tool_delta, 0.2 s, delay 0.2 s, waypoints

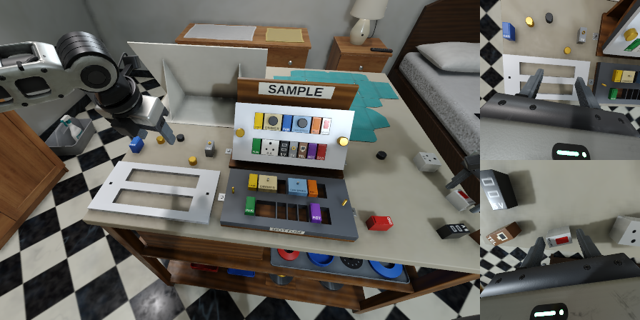R 579 474 296, 0 100 0, -21 0 98, 62. L -191 328 366, 9 94 33, 97 0 -26, 62. Base. Head -8 48. Camera 507, 0 75 66, 100 0 0

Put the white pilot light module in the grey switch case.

R501500499500500499463 L500500499 B500500500
